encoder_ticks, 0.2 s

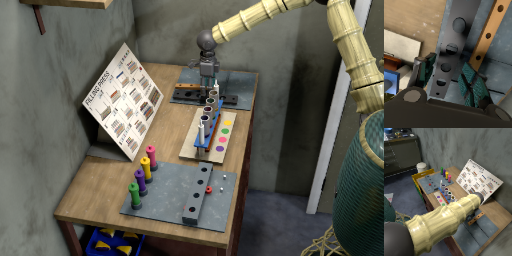R joints 150 35 9 97 -41 -60 10, 739 -443 71, 0 0 -100, 5 -100 0, 62. Torso joints 477. Camera 405 997 1140, 21 -72 -66, -97 -25 -3
3756,2447,2147,3151,1586,1364,2161,62,477

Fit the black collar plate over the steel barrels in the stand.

3752,2448,2146,3152,1584,1369,2159,62,476
